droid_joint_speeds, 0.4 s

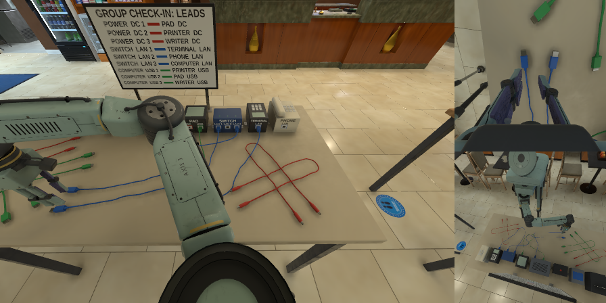R joints -19 104 -85 87 103 -96 9, 477 497 868, 1 0 -100, 99 13 1, 31. Torso joints 563. Base. Head 0 46. Camera 236 0 1294, 70 0 -72, 0 -100 0

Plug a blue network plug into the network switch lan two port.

[-0.08, -0.01, 0.01, -0.03, -0.02, -0.01, -0.12, 0.74, 0.000, 0.000, 0.000, 0.000, 0.00, 0.00]
